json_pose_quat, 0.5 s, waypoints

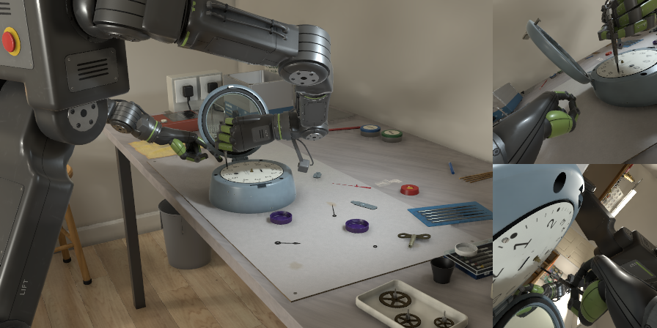R 400 -84 147, 9 99 -6, -99 8 -10, 0, tips 17 36 106, 20 52 108, 7 45 63, -10 43 56, -22 42 51. L 449 43 26, 15 -34 -93, -83 47 -31, 0, tips 33 -78 94, 29 -110 122, 5 -40 64, -10 -38 59, -22 -37 54. Base. Camera -638 -989 554, 74 59 -33, 61 -79 -4
{"right": {"position": [0.400, -0.084, 0.147], "rotation": [0.527, -0.519, 0.512, 0.438], "gripper": 0.000, "thumb": [0.017, 0.036, 0.106], "index": [0.020, 0.052, 0.108], "middle": [0.007, 0.045, 0.063], "ring": [-0.010, 0.043, 0.056], "little": [-0.022, 0.042, 0.051]}, "left": {"position": [0.449, 0.043, 0.026], "rotation": [0.017, 0.478, -0.858, 0.189], "gripper": 0.000, "thumb": [0.033, -0.078, 0.094], "index": [0.029, -0.110, 0.122], "middle": [0.005, -0.040, 0.064], "ring": [-0.010, -0.038, 0.059], "little": [-0.022, -0.037, 0.054]}, "base": [0.000, 0.000, 0.000]}

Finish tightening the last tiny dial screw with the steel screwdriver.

{"right": {"position": [0.399, -0.083, 0.151], "rotation": [0.507, -0.506, 0.531, 0.453], "thumb": [0.019, 0.048, 0.101], "index": [0.022, 0.037, 0.094], "middle": [0.007, 0.046, 0.063], "ring": [-0.011, 0.042, 0.056], "little": [-0.021, 0.041, 0.052]}, "left": {"position": [0.448, 0.043, 0.026], "middle": [0.005, -0.039, 0.065], "little": [-0.022, -0.037, 0.055]}}
